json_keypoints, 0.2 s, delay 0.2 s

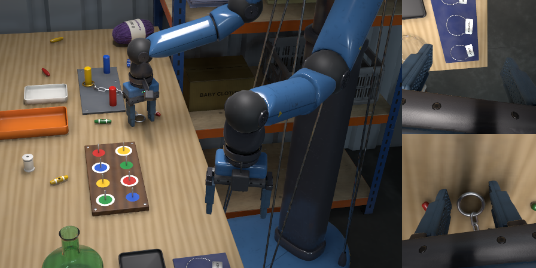R 319 -336 12, 0 0 -100, 97 -25 0, 53. L 605 300 250, 0 0 -100, -67 74 0, 94. Base. Camera 1361 928 1099, -59 -57 -57, -72 69 5
{"right": {"points": [319.1, -335.7, 132.0, 283.6, -326.4, 12.1, 354.3, -344.7, 12.0]}, "left": {"points": [605.3, 300.6, 369.6, 566.8, 342.7, 249.6, 643.1, 258.1, 249.6]}, "base": [0.0, 0.0, 0.000]}

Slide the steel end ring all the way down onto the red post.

{"right": {"points": [319.2, -335.6, 131.8, 303.1, -331.4, 11.8, 335.1, -339.7, 11.7]}, "left": {"points": [605.3, 300.5, 369.6, 566.8, 342.7, 249.6, 643.2, 258.0, 249.6]}}
